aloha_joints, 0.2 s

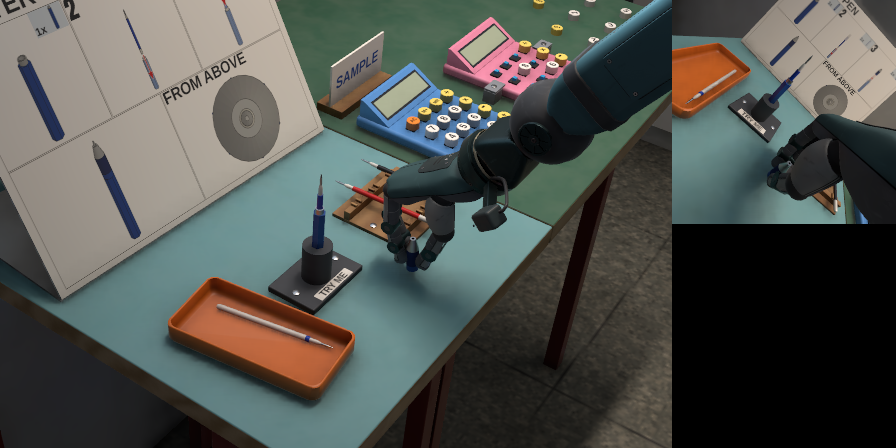R joints -2 6 139 -2 0, 482 33 32, 0 0 -100, 100 4 0, 6, tips 15 35 124, 21 57 126, 4 55 125. Torso joints 489. Camera 70 752 735, 45 -63 -63, -79 -61 5
[-0.043, 0.102, 2.418, -0.027, 0.000, 0.06, 0.015, 0.035, 0.124, 0.021, 0.057, 0.126, 0.004, 0.055, 0.125, 0.489]

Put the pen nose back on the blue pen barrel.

[-0.047, 0.025, 2.383, 0.085, 0.000, 0.00, 0.016, 0.040, 0.123, 0.021, 0.053, 0.125, 0.004, 0.053, 0.125, 0.489]
